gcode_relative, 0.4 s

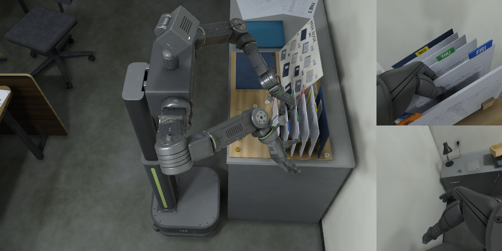R 496 -345 550, 83 20 -53, -4 -91 -41, 81, tips 13 -10 103, 18 89 104, 3 90 105, -11 90 102, -24 88 86. L 541 89 195, -1 -24 -97, -100 2 1, 0, tips 13 -34 104, 15 -44 104, 4 -45 105, -11 -45 103, -24 -45 92. Base. Camera 262 -961 1624, -10 56 -82, 99 7 -8

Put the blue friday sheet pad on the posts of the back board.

T2 G91 G1 X0.3 Y0.3 Z69.0
T2 M100 (thumb) 0.5 -1.7 -1.4
T2 M100 (index) -0.1 1.2 -0.5
T2 M100 (little) 0.4 0.9 -0.5
